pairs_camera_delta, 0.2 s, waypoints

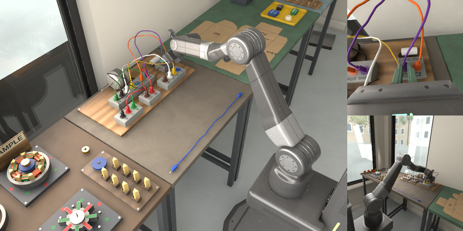R -49 -273 1619, -55 21 81, 59 -58 55, 11. Base. Camera 1839, -3 -71 -71

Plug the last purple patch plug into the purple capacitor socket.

position x=+0 y=+1 z=+1 rotation rx=-0.8 ry=+0.1 rz=-0.2 grip=+8 | base forward=+0 left=+0 turn_left=+0.0
